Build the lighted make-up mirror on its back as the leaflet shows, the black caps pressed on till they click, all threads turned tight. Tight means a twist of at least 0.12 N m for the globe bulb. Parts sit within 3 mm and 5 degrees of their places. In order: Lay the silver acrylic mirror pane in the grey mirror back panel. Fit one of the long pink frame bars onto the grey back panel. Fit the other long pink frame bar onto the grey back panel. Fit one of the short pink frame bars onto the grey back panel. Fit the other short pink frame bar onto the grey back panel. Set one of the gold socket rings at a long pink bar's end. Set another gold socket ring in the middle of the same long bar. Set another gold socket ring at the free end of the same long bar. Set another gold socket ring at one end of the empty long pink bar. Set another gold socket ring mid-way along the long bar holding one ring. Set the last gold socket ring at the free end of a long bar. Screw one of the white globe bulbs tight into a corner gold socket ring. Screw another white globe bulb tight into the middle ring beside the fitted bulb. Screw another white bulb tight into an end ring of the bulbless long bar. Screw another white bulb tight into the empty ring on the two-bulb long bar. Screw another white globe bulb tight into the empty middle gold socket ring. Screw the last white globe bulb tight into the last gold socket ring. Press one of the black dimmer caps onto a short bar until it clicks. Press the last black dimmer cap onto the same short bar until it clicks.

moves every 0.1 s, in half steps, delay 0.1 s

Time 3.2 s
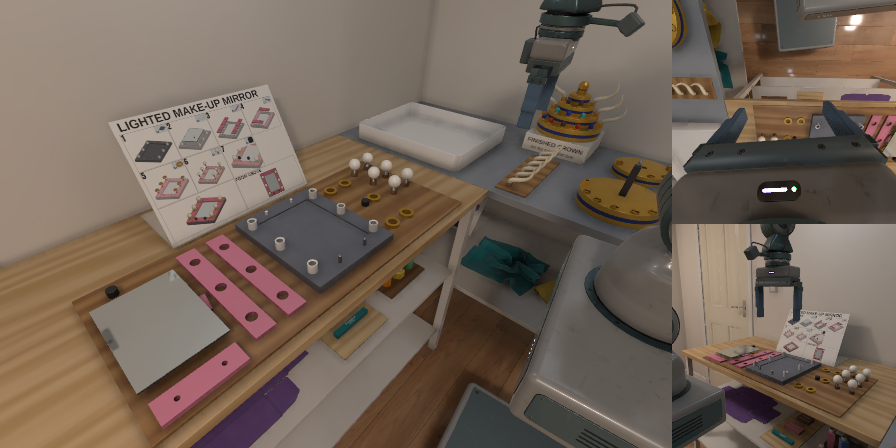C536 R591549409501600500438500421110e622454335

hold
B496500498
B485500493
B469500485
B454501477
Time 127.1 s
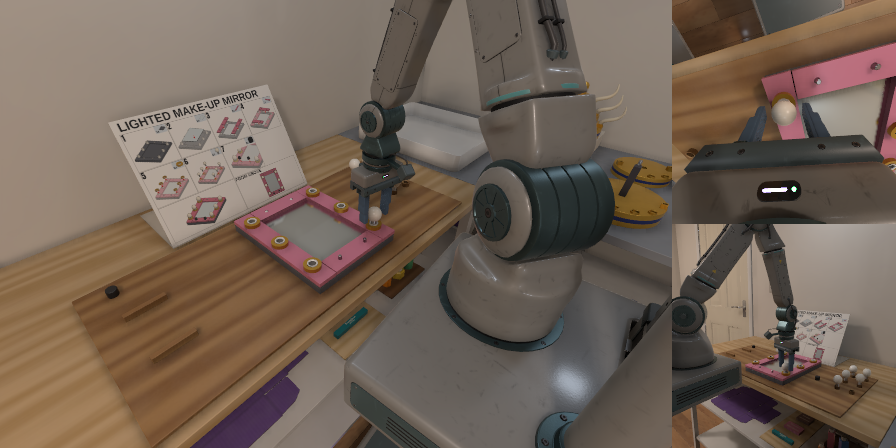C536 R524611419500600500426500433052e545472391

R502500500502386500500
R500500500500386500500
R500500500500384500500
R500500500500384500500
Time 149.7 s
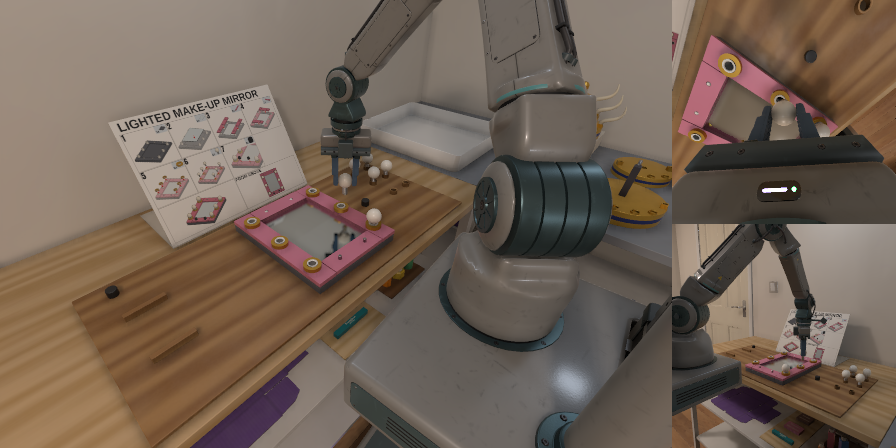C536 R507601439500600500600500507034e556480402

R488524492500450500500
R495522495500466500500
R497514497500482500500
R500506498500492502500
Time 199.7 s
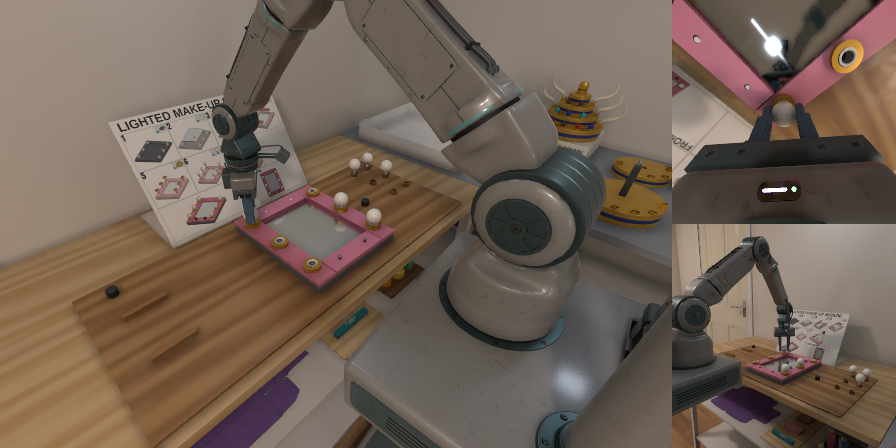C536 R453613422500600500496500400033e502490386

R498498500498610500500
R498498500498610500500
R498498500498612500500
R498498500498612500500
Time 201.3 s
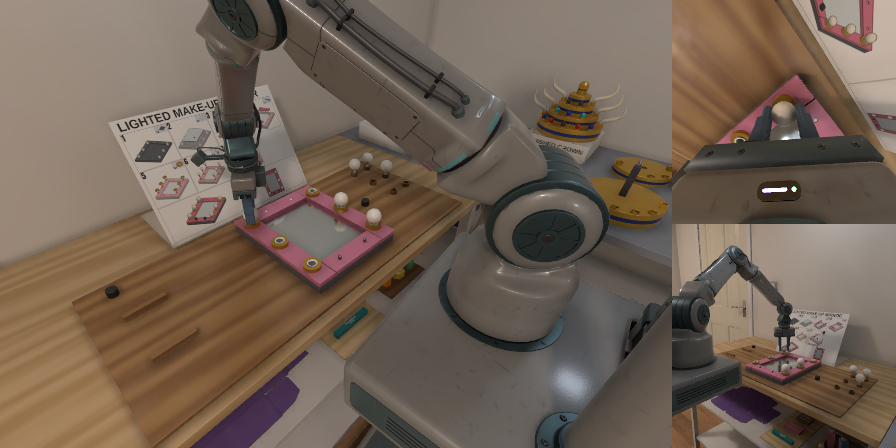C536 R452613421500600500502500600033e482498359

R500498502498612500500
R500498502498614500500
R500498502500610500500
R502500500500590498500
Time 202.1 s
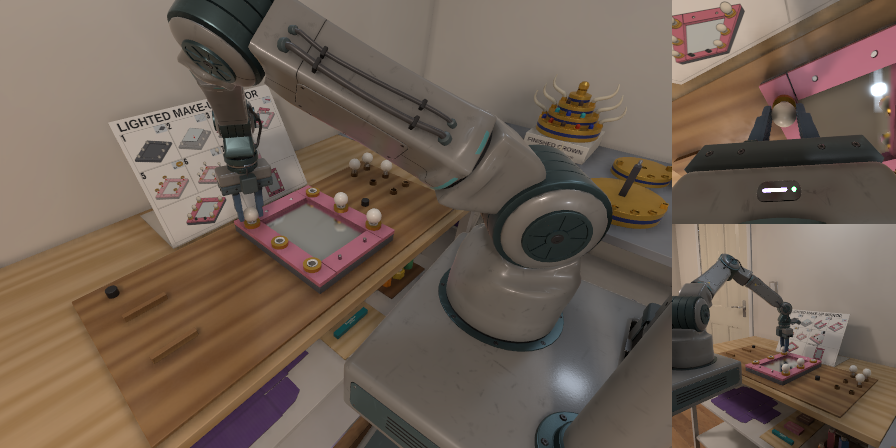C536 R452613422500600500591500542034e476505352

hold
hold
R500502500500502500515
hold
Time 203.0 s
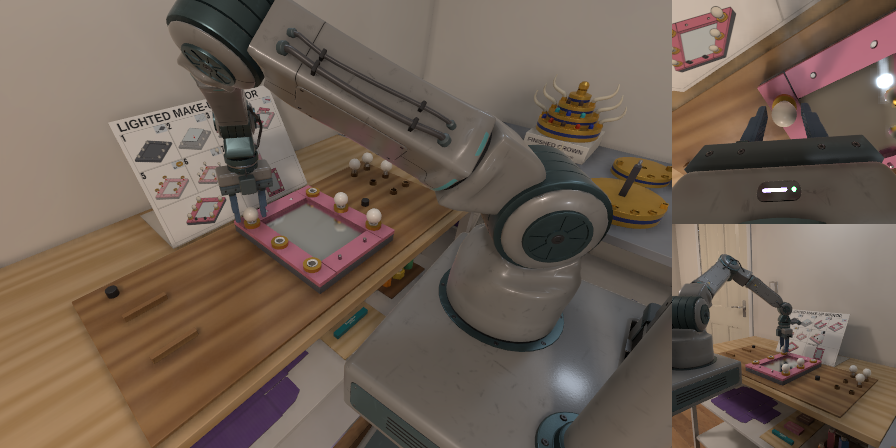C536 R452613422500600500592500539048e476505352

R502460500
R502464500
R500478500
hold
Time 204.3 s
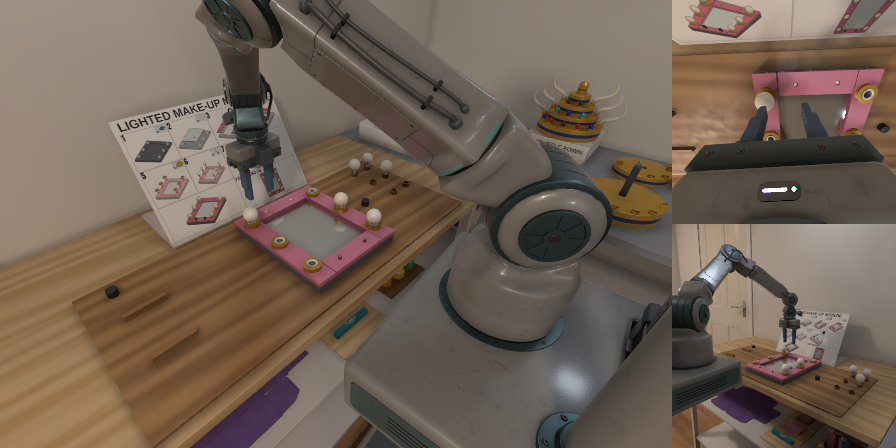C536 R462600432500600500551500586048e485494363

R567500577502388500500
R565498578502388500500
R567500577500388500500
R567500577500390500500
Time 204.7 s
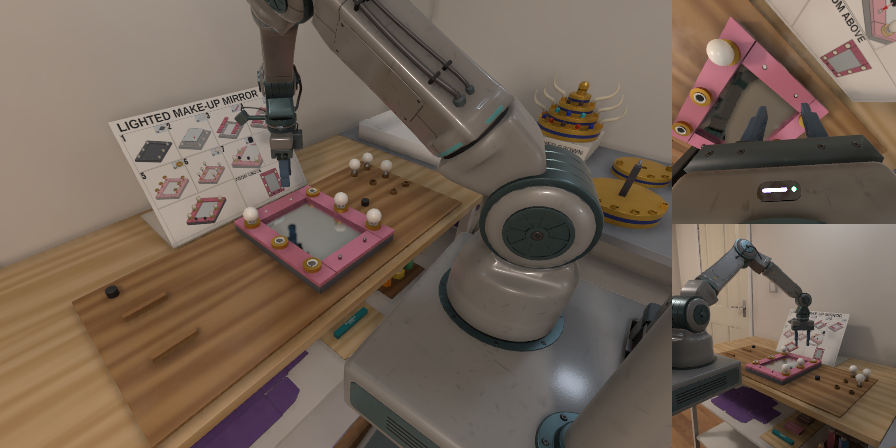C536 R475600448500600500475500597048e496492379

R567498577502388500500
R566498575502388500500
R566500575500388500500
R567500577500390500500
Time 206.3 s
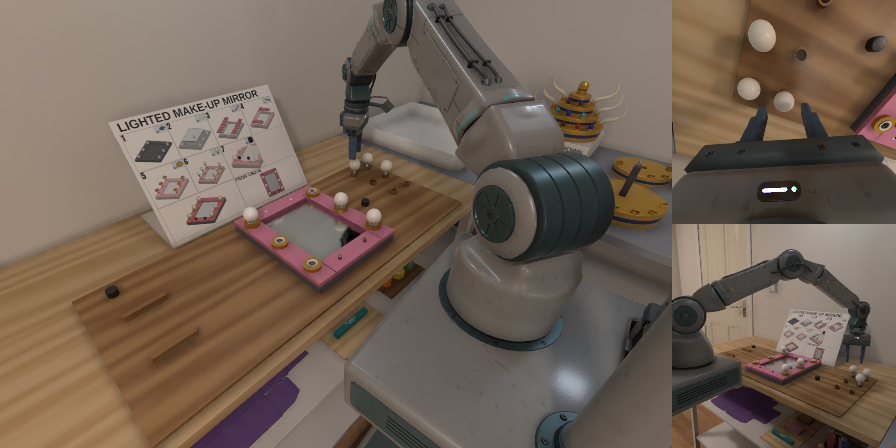C536 R517609495500600499471500404048e535509420

hold
R502500500500500500500
hold
R500500500
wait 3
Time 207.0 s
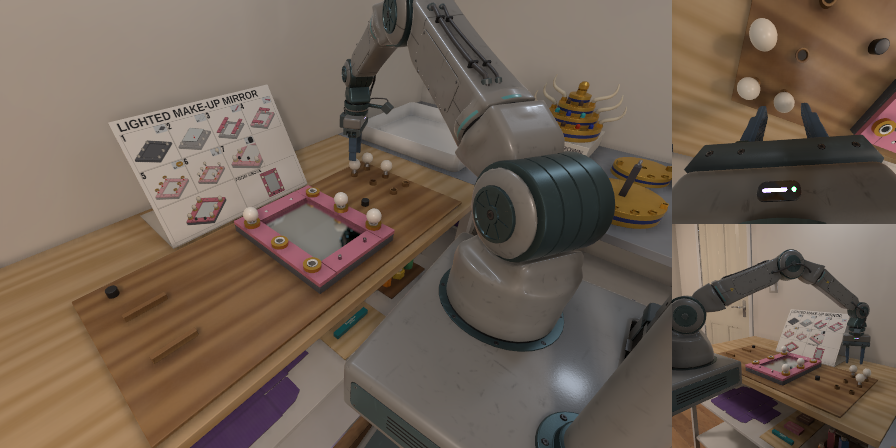C536 R517609495500600500472500404048e535508420

R500524500
R500546500498500500500
R500550500
R500534500
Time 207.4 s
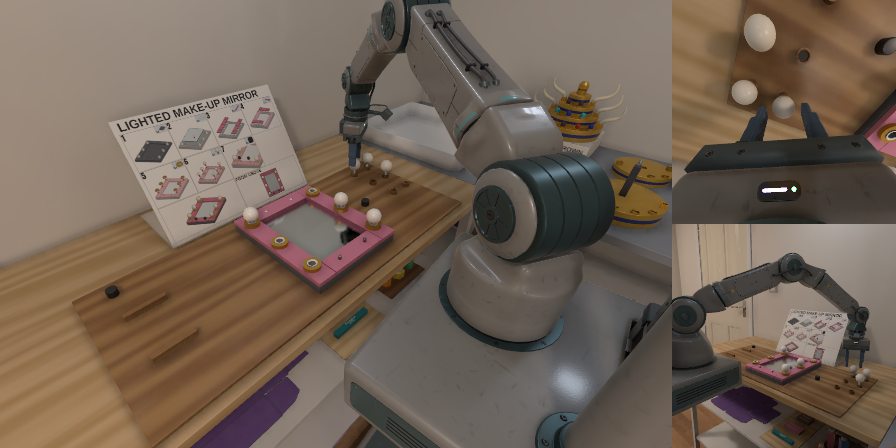C536 R517616495500600499472499404048e534513421

R500514500
R500506500
hold
R502500500500500500483
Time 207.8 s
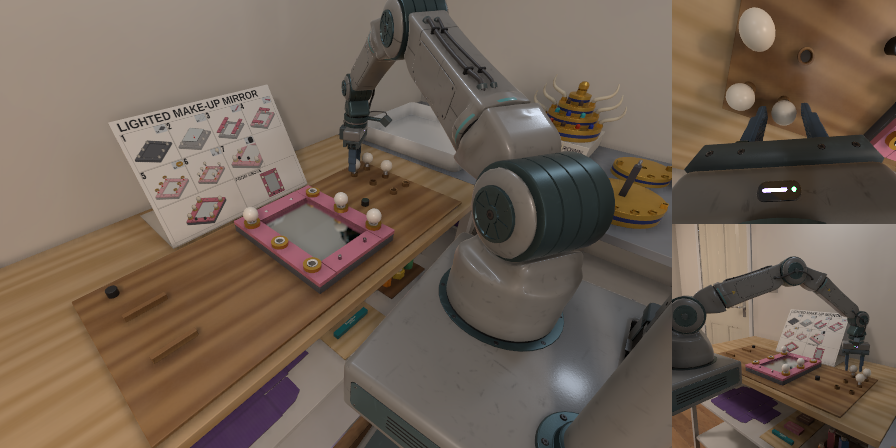C536 R517618495500600499472499404048e534514422

hold
hold
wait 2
R498500500500500500497
hold
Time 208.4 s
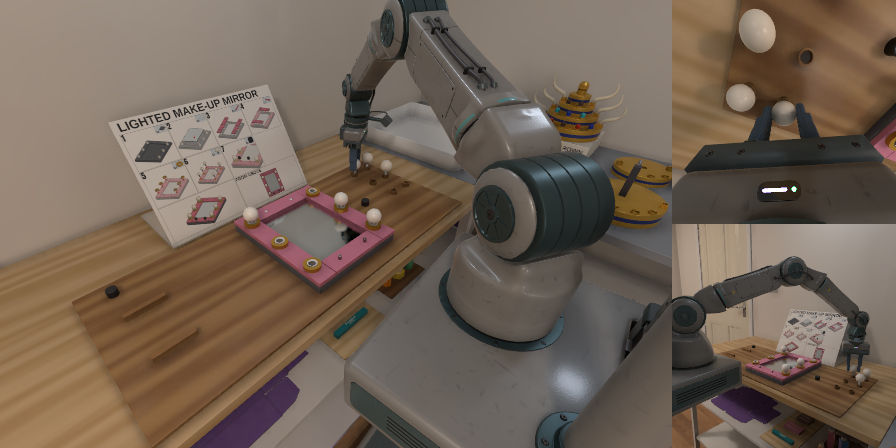C536 R517618495500600499472499404034e535514422

hold
hold
R500466498500488500500
R499434496500472500500
R494416491502454500500
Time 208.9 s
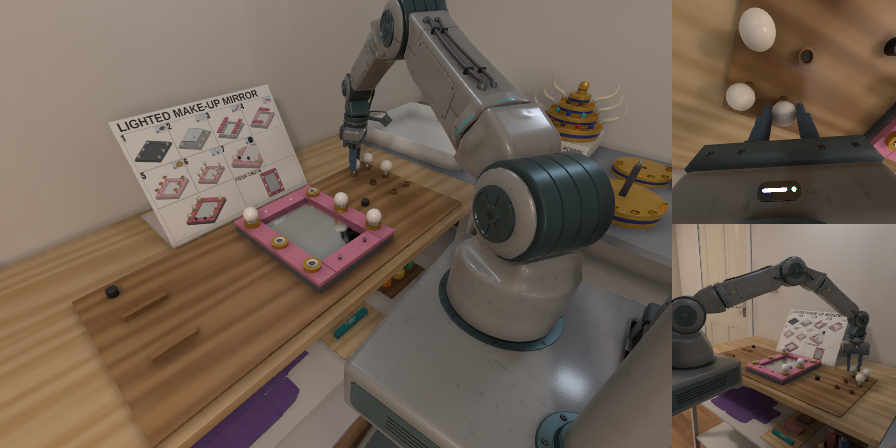C536 R517614496500600499477499403034e535510421

R487428480502440500500
R479448472500434500500
R474468467500432500500
R468484460500432500500
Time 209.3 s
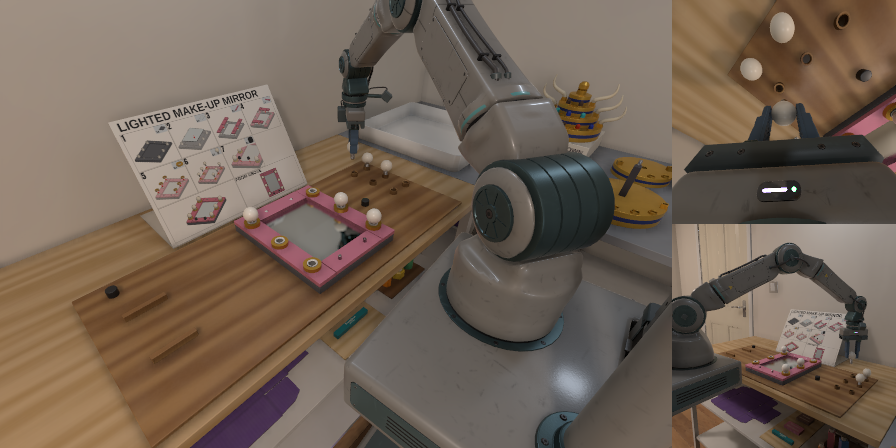C536 R514601491500600500518500402034e538501416

R465492455500432500500
R462496449500432500500
R461500447500432500500
R459502446500432500500
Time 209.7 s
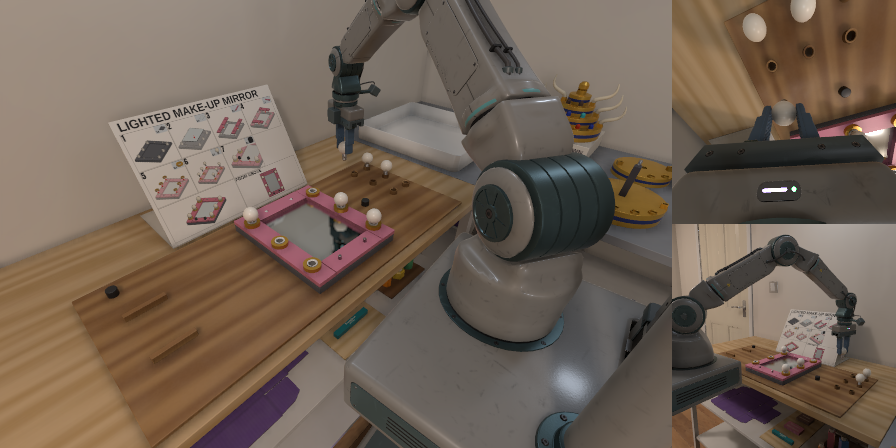C536 R507600482500600500562500421034e538495412

R460500448500432500500
R461498447500432500500
R461498447500432500500
R461500445500434500500
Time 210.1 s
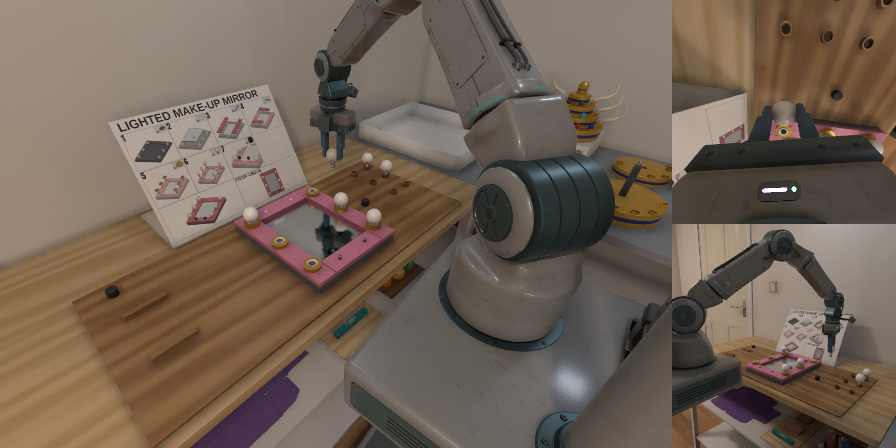C536 R498600471500600500591500459034e538491409

R460500448500434500500
R460502450500432500500
R465506453500432500500e492494492
R471520461500438500500
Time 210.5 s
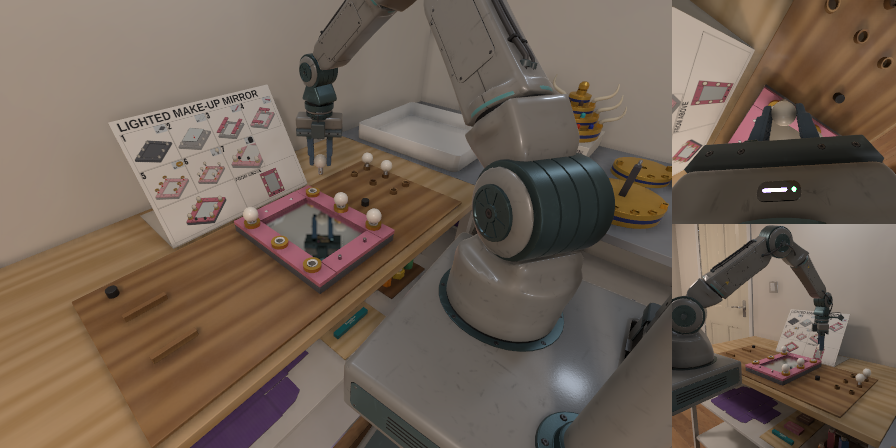C536 R490600461500600500600500506034e537489407

R479530472500448500500
R488530484498466500500
R497520495498482500500
R500510500
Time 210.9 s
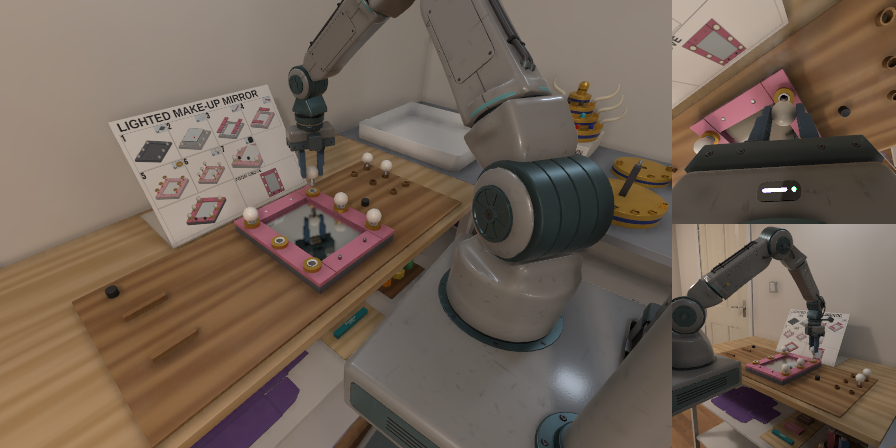C536 R486605456500600499593500537034e537491409

R500504500502498500500
hold
hold
hold
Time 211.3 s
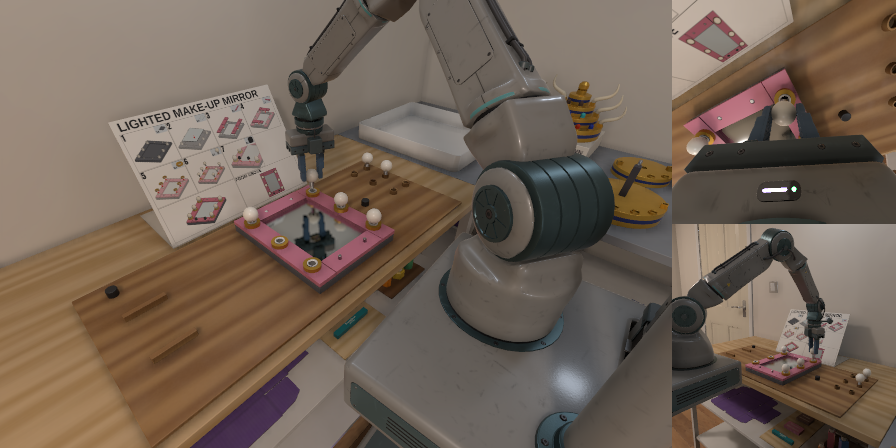C536 R486606456500600500592500539034e536491409

hold
hold
R502504502
R503508503
R503512503
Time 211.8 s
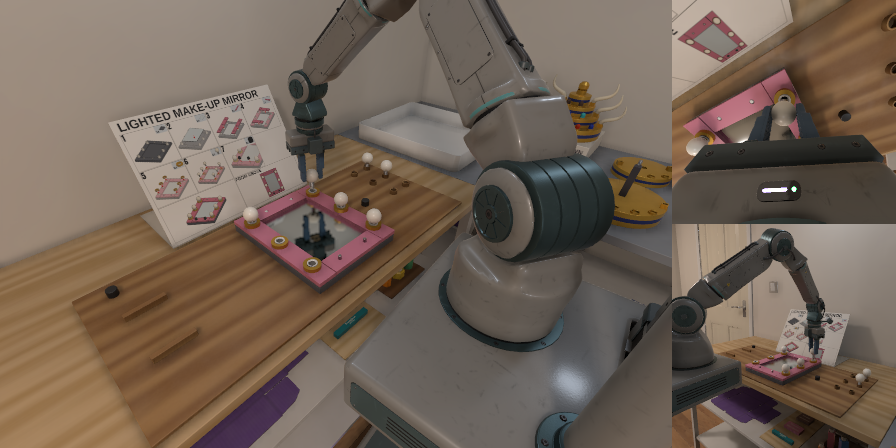C536 R487607456500600500592500539034e536492409

R500514500
R500518500
R500522500
R500516500
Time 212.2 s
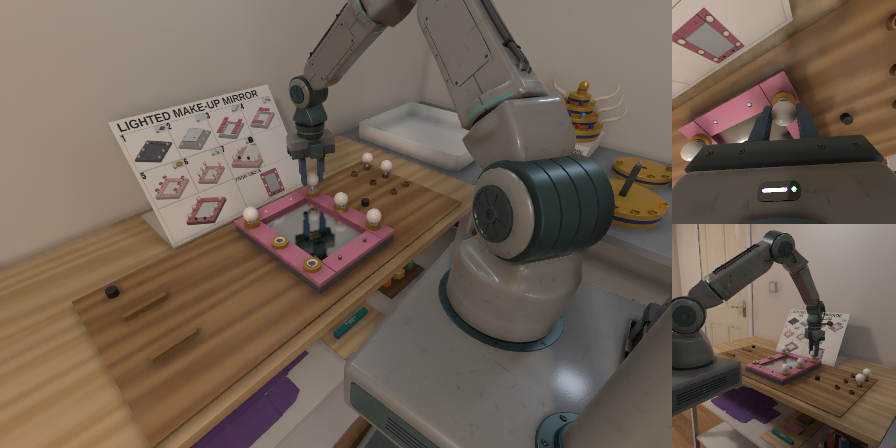C536 R487610456500600500592500539034e536493410

hold
hold
R500502500500546500500
R500502500498592500500
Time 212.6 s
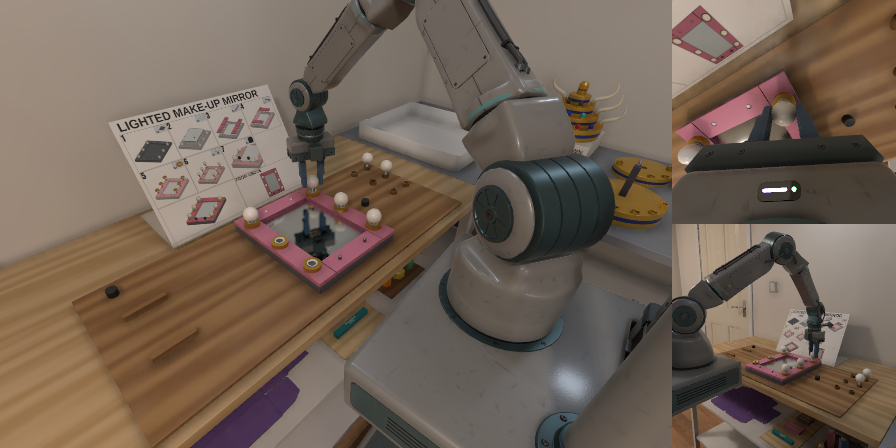C536 R487611456500600500593500537034e535494411

R500502500498616500500
R500502500500618500500
R500502502500618500500
R500502502500618500500
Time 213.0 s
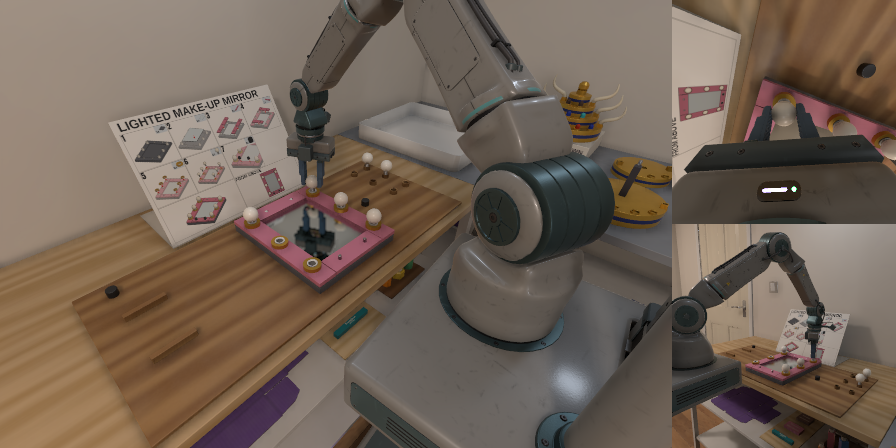C536 R487611456500600500587500451034e528492406

R500502502500618500500
R500502502500618500500
R500502502500618500500
R500502502500618500500
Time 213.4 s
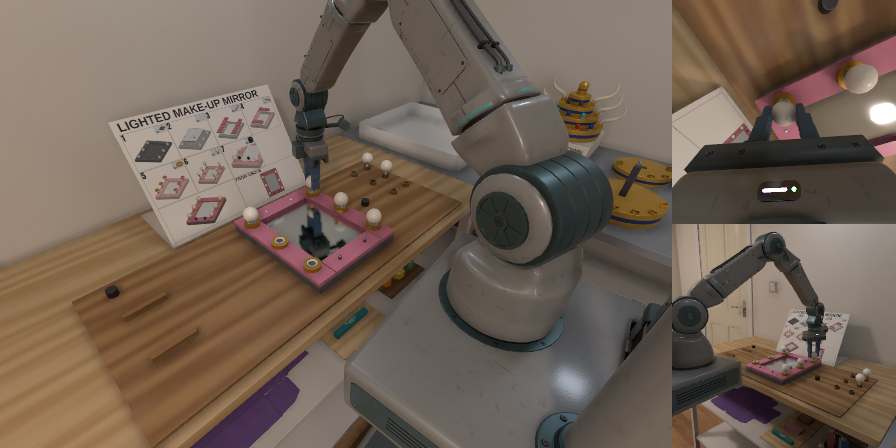C536 R487611456500600500523500403034e521491402

R500504502498618500500
R500504502498618500500e456506477
R500504502500618500500
R500502502500618500500
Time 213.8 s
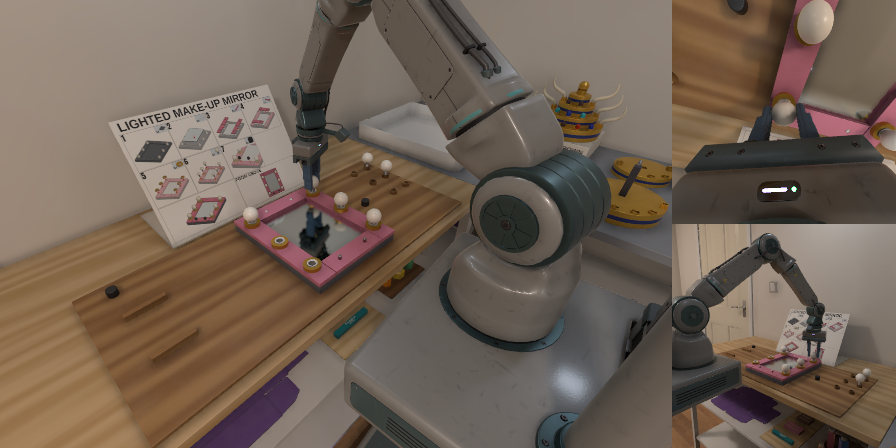C536 R487611456500600500444500417034e512492397

R500502502500618500500
R500504502498618500500
R500504502498618500500
R500504502500618500500
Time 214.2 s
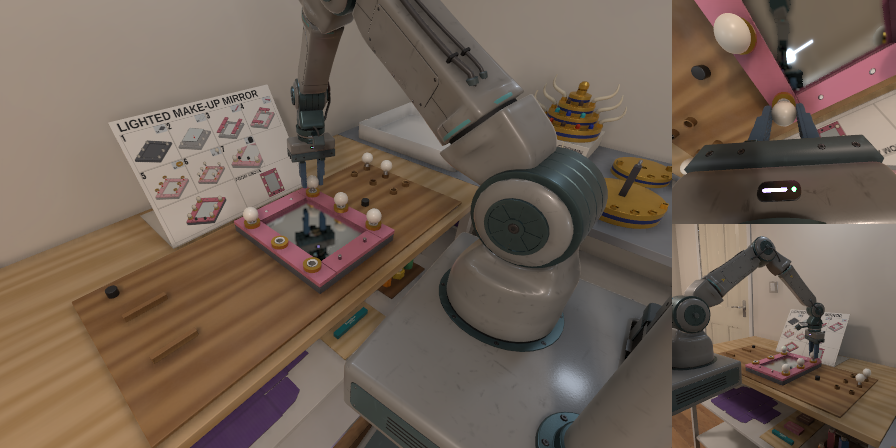C536 R487611456500600500401499485034e505494393

R500502502500618500500
R500502502500618500500
R500504502498618500500
R500504502498618500500
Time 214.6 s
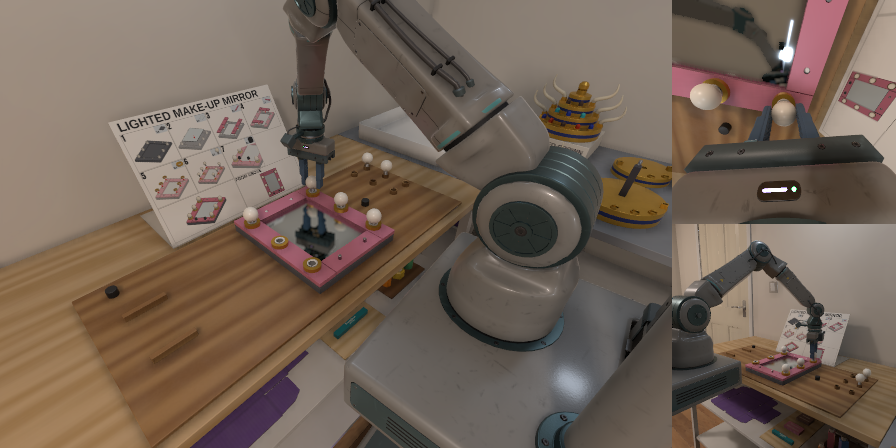C536 R487611456500600500422500562034e498497389

R500504502500618500500e460526476
R500504502500618500500
R500504502500618500500
R500504502498618500500
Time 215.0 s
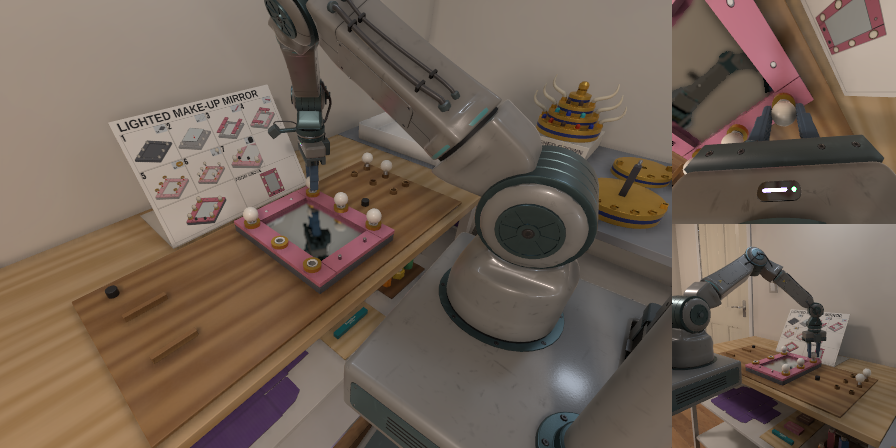C536 R487611456500600500493500600034e491501384

R500504502498618500500
R500504502500618500500
R500504502500618500500e469534480
R500504502498618500500
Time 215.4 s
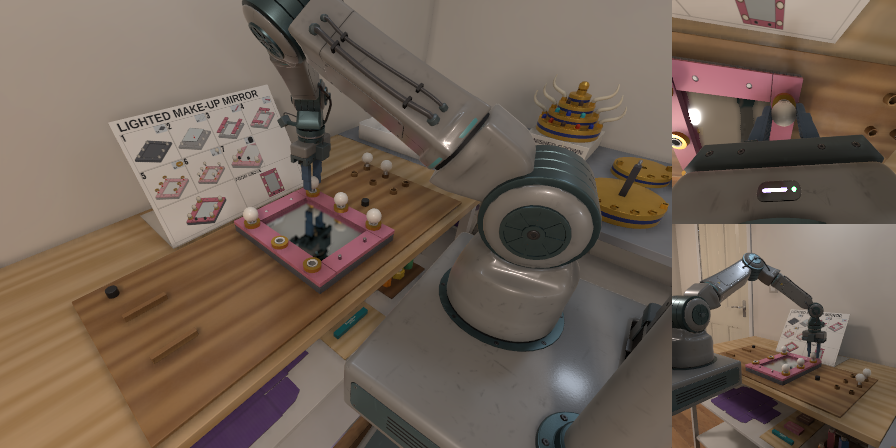C536 R487611456500600500561500579034e487505382

R500504502498618500500
R500504502500612498500
R500502502500572498500
R500502502500530500500
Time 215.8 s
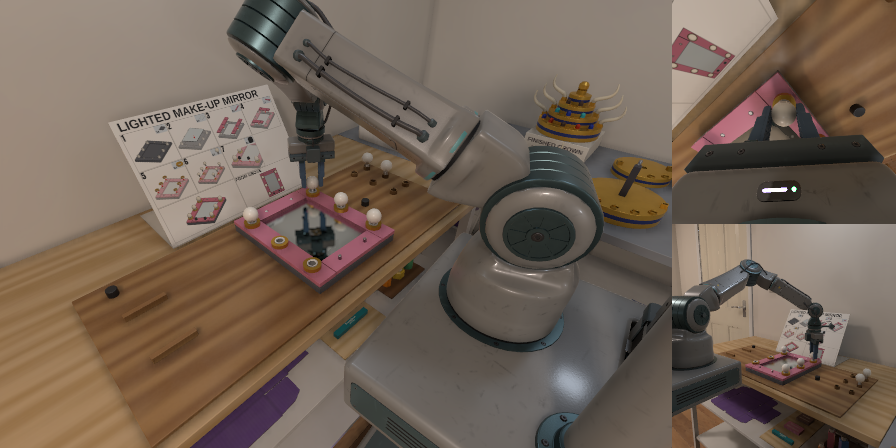C536 R487611456500600500599500513034e482511378

hold
hold
R500502502500494500518
R500502502500484500500
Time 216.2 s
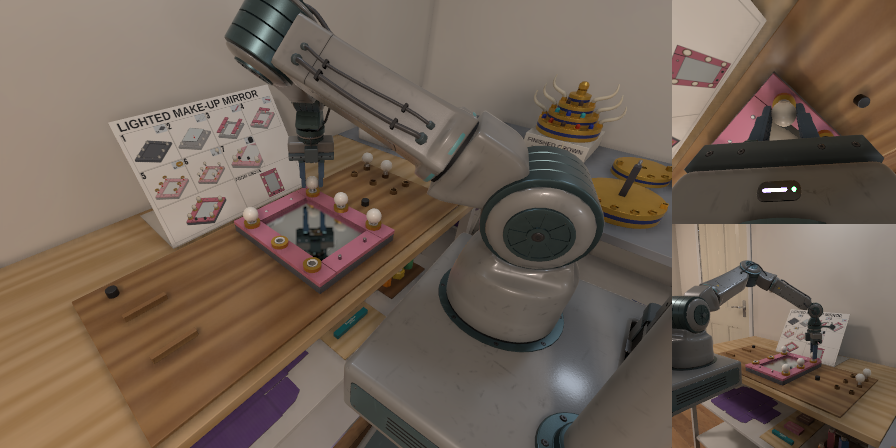C536 R487611456500600500600500508034e481512378

R500502502500448500500e505492505
R500502500500410500500
R502500500502386500500
R500500500502382500500
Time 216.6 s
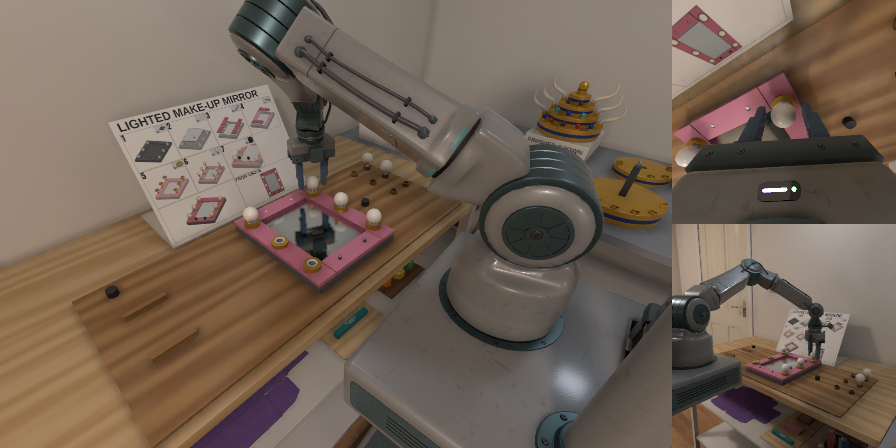C536 R487612456500600500587500548052e483510379

R500500498502384500500
R500500498500384500500
R502498500500384500500e526478517
R500498502500382500500
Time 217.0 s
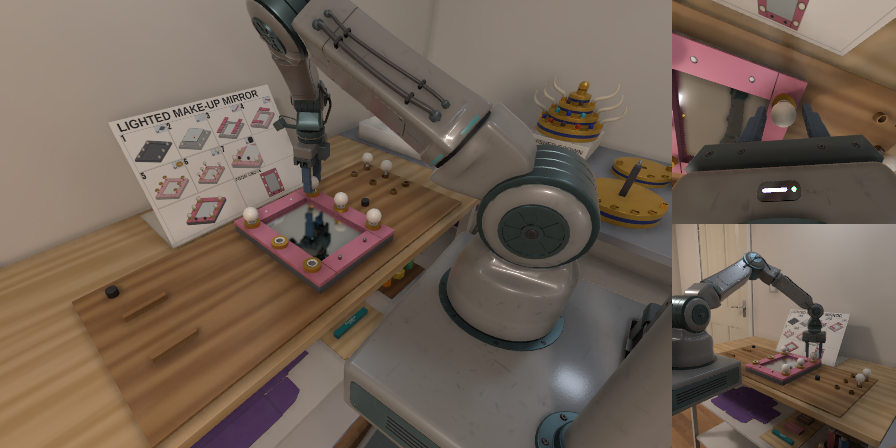C536 R487612456500600500514500599052e490503383

R500500500502384500500
R500500500502384500500
R500500500500384500500
R500498500500384500500
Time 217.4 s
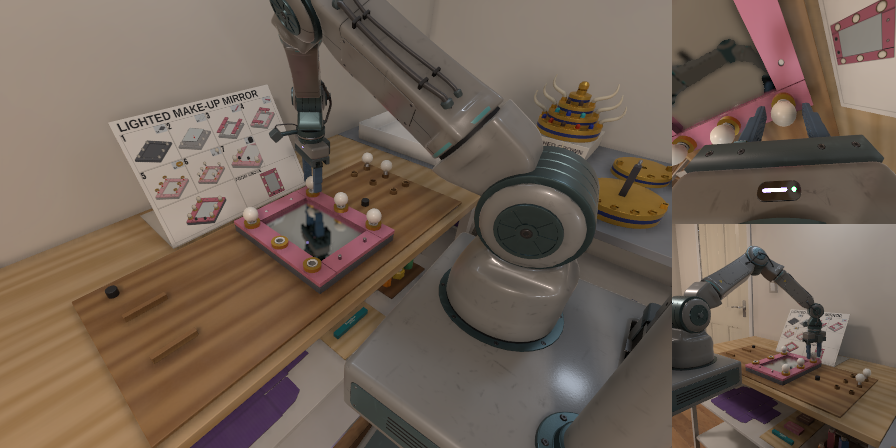C536 R487612456500600500446500584052e494499386

R500500500500384500500
R500500498502384500500
R500500500502382500500
R500498500502384500500
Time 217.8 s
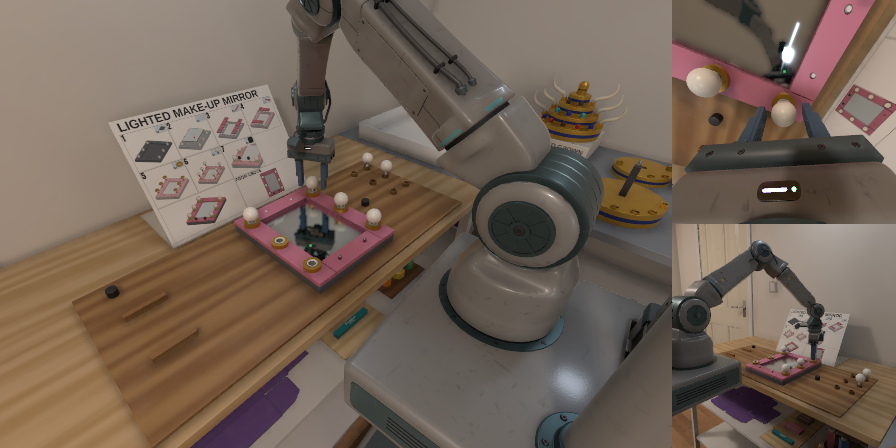C536 R487612456500600500400500507052e503495392

R502498500500384500500
R500500500500384498500
R500500500500384498500e529494520
R500500500502384500500
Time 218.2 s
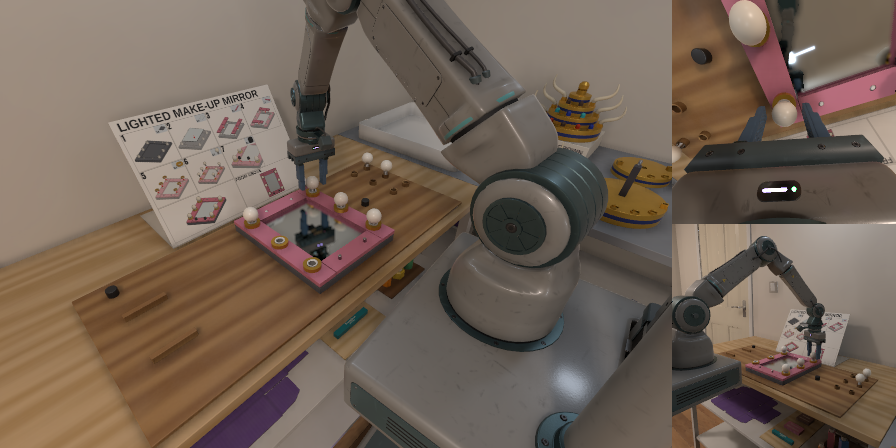C536 R487612456500600500426500432052e510493396

R502500500500384500500
R502500500500384500500
R500500500500384500500
R500500500502384500500
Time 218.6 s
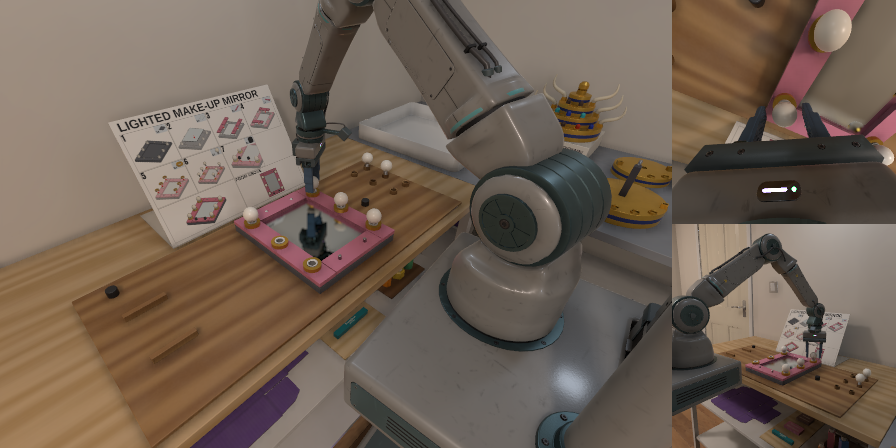C536 R487612456500600500499500400052e518492401

R500500500502384500500
R500500500500384500500
R500500500500384500500e533504519
R500500500500384500500
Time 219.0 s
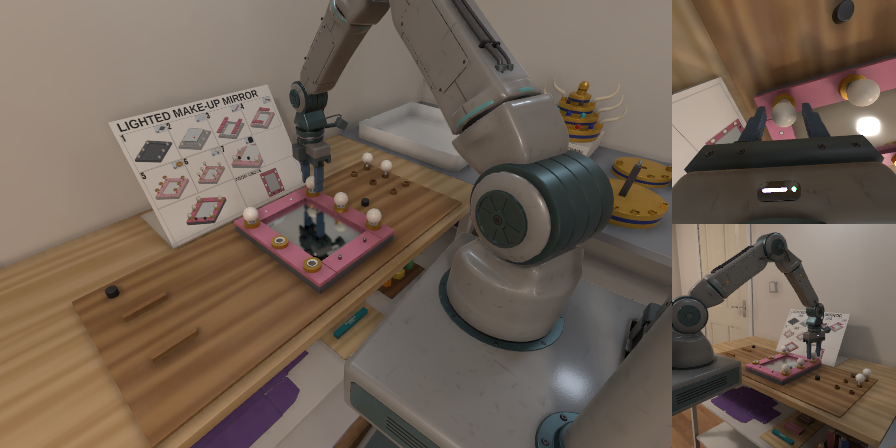C536 R487612456500600500572500431052e525492405

R500500498500384500500
R500500500500384500500
R500500500500384500500
R500500500500392500500
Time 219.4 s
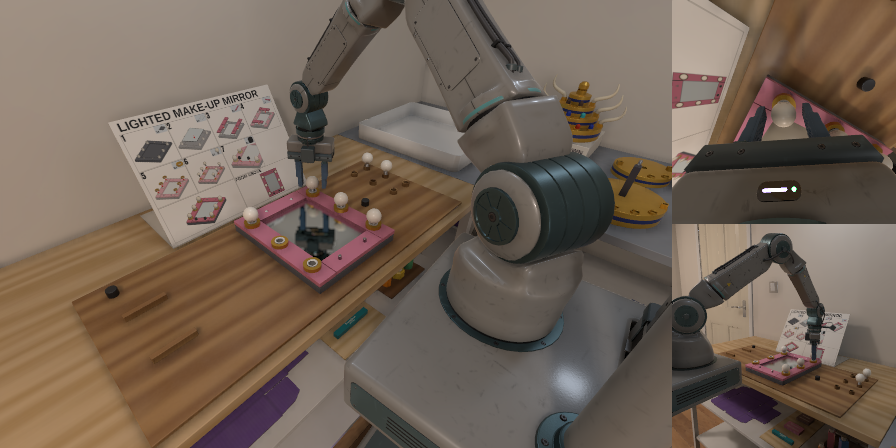C536 R487612456500600500600500505052e532494410

R500498500500430500500
R502500500500470500500
hold
hold
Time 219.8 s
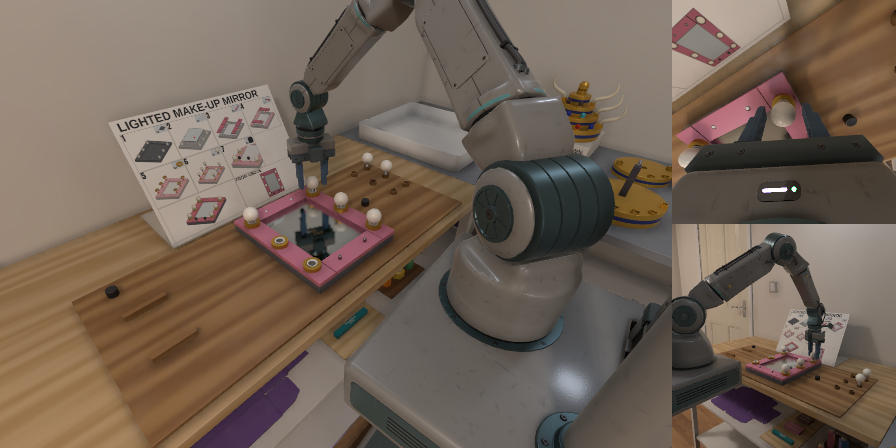C536 R487612456500600500593500537052e535495411

hold
R500500500500506500479
R500500500500516500500
R500500500500552500500
R500500500500590500500
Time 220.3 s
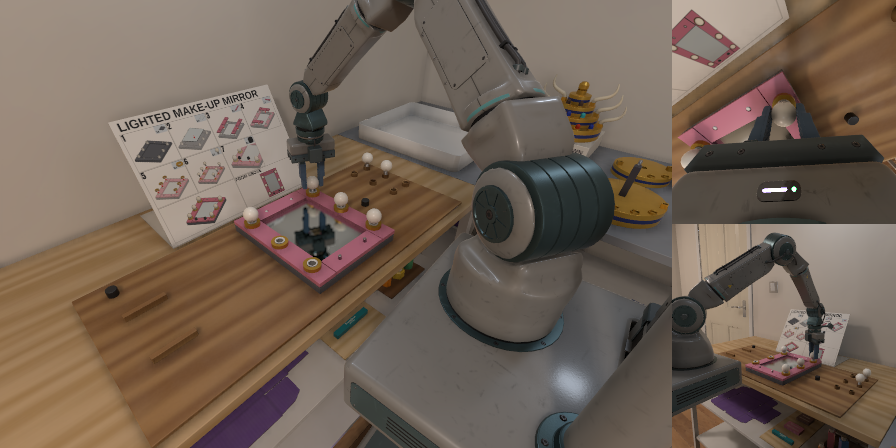C536 R487612456500600500596500529034e534494410

R500500500500612500500
R500500500500616500496
R500500500500616500500e460490476
R500500500500616500500
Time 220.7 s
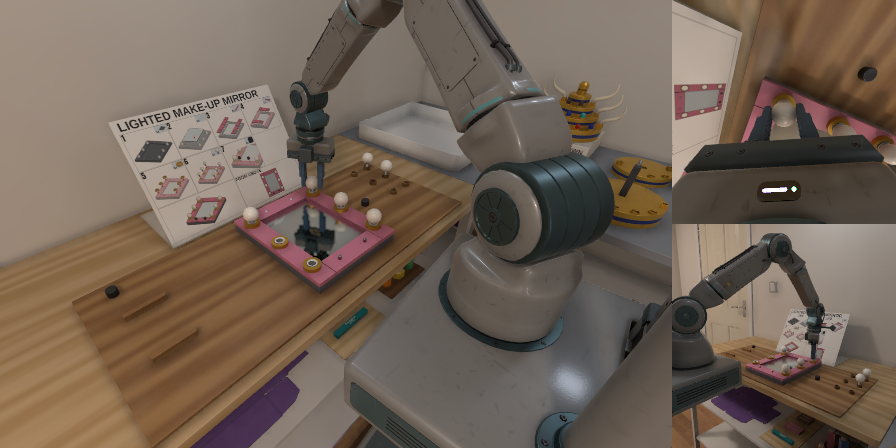C536 R487612456500600500589500454034e527492406

R500500502500616500500
R500500502500616500500
R500500502500616500500
R500500500500616500500
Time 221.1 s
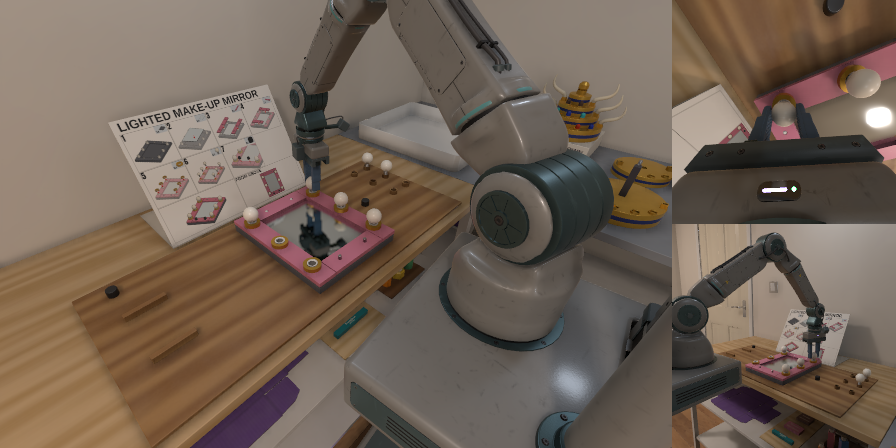C536 R487612456500600500538500407034e521492403

R500500500500616500500
R500500500500618500500e459504474
R500500502498618500500
R500500502498616500500
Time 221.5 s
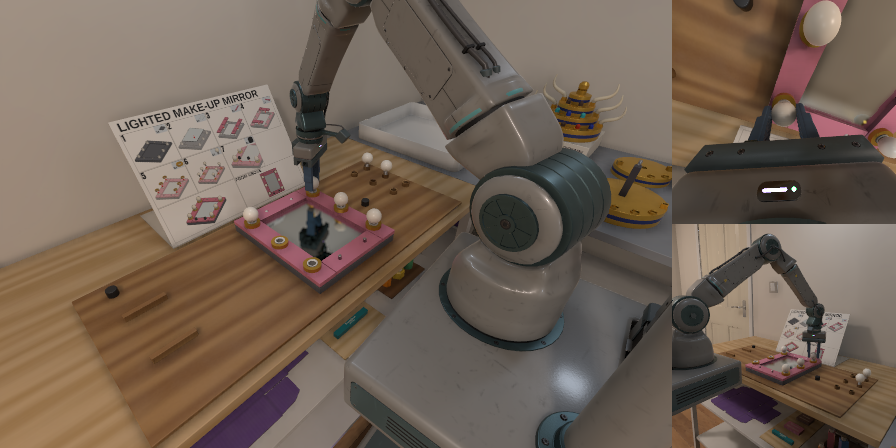C536 R487612456500600500449500414034e512492397

R500500502498616500500
R500500502500616500500
R500500502500616500500
R500502502500616502500e462514476
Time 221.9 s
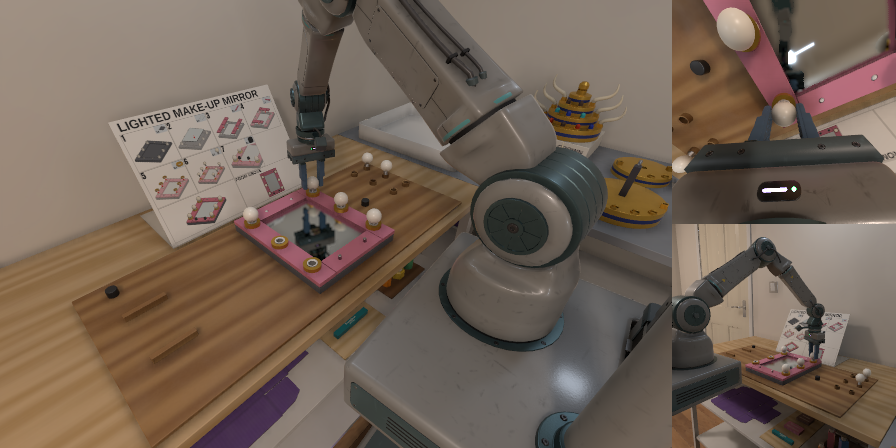C536 R487612456500600500405500469034e506494394

R500502502500616502500
R500502502500616500500
R500502502500616500500
R500502502500616500500
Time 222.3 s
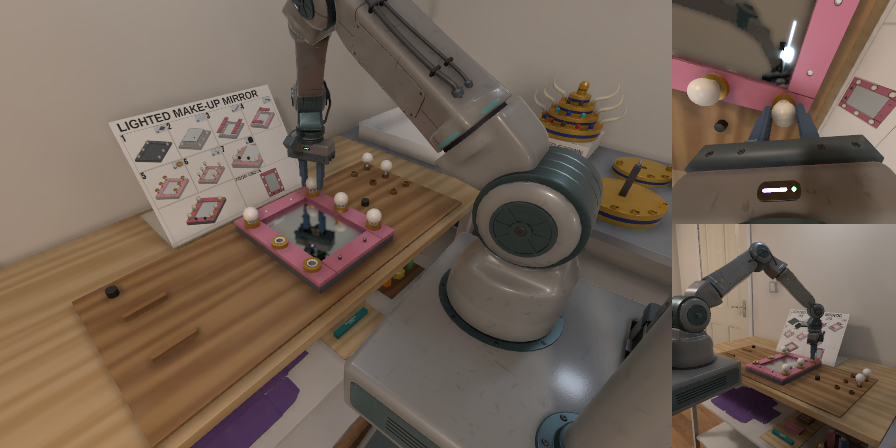C536 R487612456500600500417500556034e497498388

R500502502500616500500
R500502502500618500500
R500502502500618500500
R500502502500616500500
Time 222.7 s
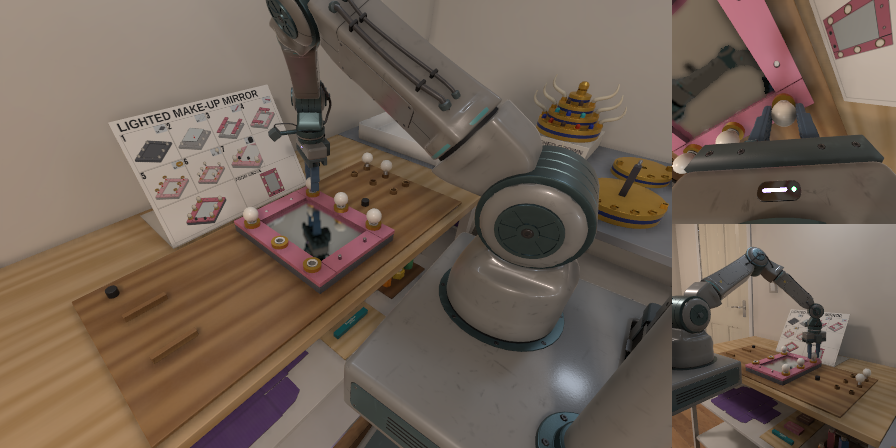C536 R487612456500600500485500599034e491502384

R500502502498616500500e467532481
R500502502498616500500
R500502502498616500500
R500502502500616500500
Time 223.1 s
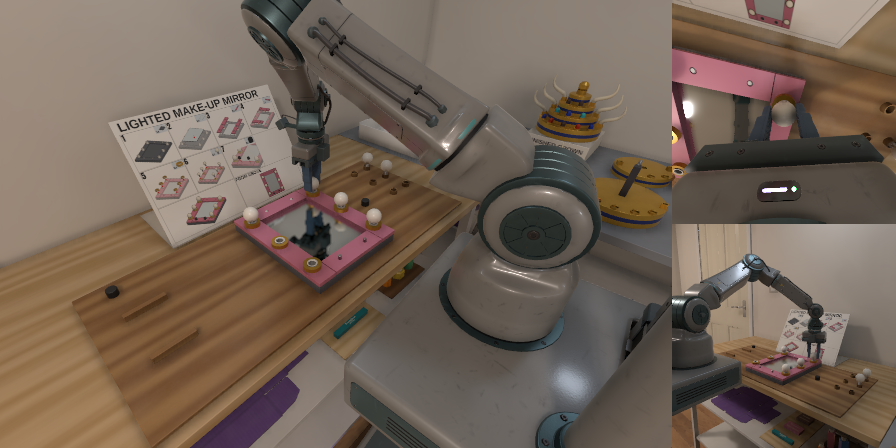C536 R487612456500600500562500579034e485508381

R500502502500616500500
R500502502500610500500
R500502502500572500500
R500502502500530500500
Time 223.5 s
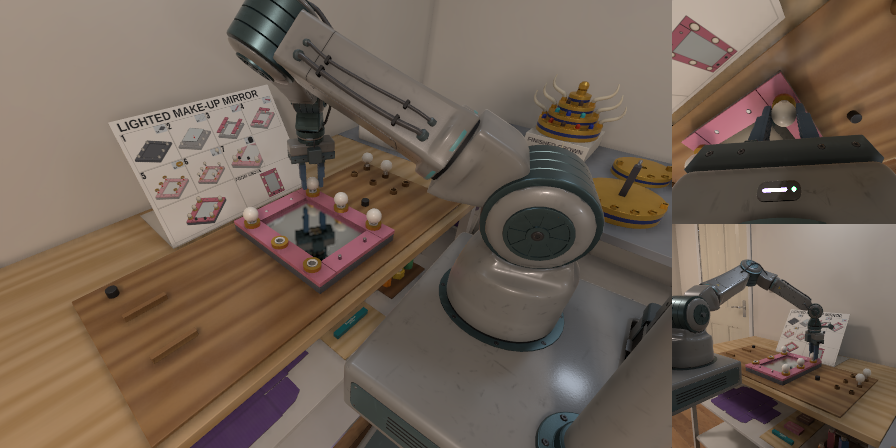C536 R487612456500600500599500513034e481512378

hold
hold
R500502502500494500519
R500502502500484500500e500502502
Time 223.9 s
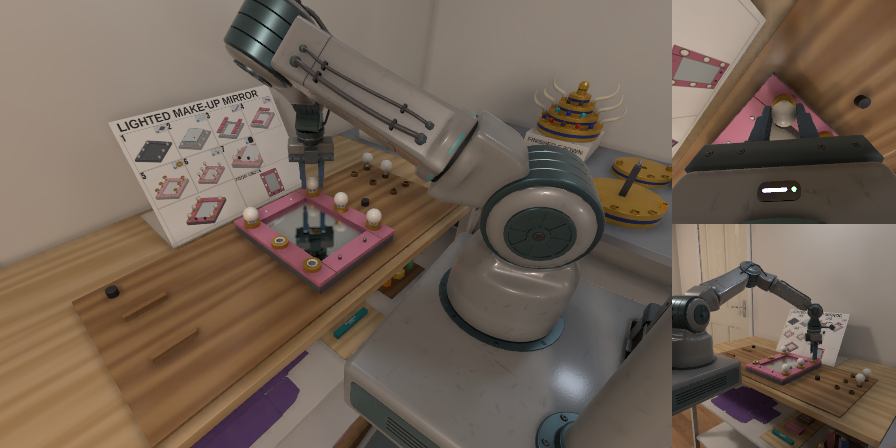C536 R487612456500600500600500507034e481512378

R500502502500448500500
R500502502500408500500
R500502502500386500500
R500502502500380500500e524474517
